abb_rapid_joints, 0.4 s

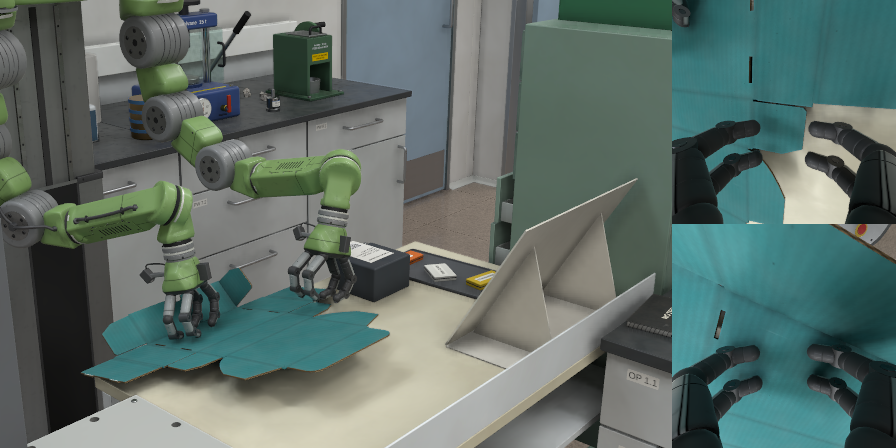R joints -26 -15 38 84 136 116 51, 462 -41 823, 24 1 -97, -41 91 -9, 46, tips 18 -31 131, 18 31 130, -18 32 131, -18 -32 131. L joints 5 15 33 55 158 123 45, 596 155 866, 8 -34 -94, 4 94 -34, 47, tips 18 32 131, 18 -31 131, -18 -31 131, -18 31 130. Torso joints 729. Base. Camera 1729 -1087 1607, -62 71 -33, 75 66 0
T_ROB_R: MoveAbsJ [-25.6,-14.9,37.8,84.1,135.8,116.0,51.2], vmax, fine, tool0;
T_ROB_R: g_MoveTo 45.8;
T_ROB_R: Set_thumb [18.5,-31.0,130.8];
T_ROB_R: Set_index [18.4,30.8,130.4];
T_ROB_R: Set_middle [-18.4,32.4,130.9];
T_ROB_R: Set_ring [-18.4,-31.5,130.7];
T_ROB_L: MoveAbsJ [4.9,15.2,32.8,54.9,157.8,123.4,45.0], vmax, fine, tool0;
T_ROB_L: g_MoveTo 47.0;
T_ROB_L: Set_thumb [18.4,31.5,130.9];
T_ROB_L: Set_index [18.4,-31.4,130.5];
T_ROB_L: Set_middle [-18.4,-30.5,130.7];
T_ROB_L: Set_ring [-18.4,30.9,130.4];
Set_torso [729.0];
Set_base [0.0,0.0,0.0];

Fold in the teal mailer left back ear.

T_ROB_R: MoveAbsJ [-25.6,-14.5,36.7,83.6,136.5,114.1,52.3], vmax, fine, tool0;
T_ROB_R: g_MoveTo 52.4;
T_ROB_R: Set_thumb [18.5,-31.7,132.4];
T_ROB_R: Set_index [18.4,36.3,134.7];
T_ROB_R: Set_middle [-18.4,31.4,130.9];
T_ROB_R: Set_ring [-18.4,-32.6,131.1];
T_ROB_L: MoveAbsJ [4.2,16.8,30.2,52.9,158.0,120.5,46.0], vmax, fine, tool0;
T_ROB_L: g_MoveTo 46.7;
T_ROB_L: Set_thumb [18.4,31.5,130.4];
T_ROB_L: Set_index [18.4,-31.8,130.7];
T_ROB_L: Set_middle [-18.4,-31.4,130.6];
T_ROB_L: Set_ring [-18.4,30.7,130.3];
Set_base [0.1,0.0,0.0];
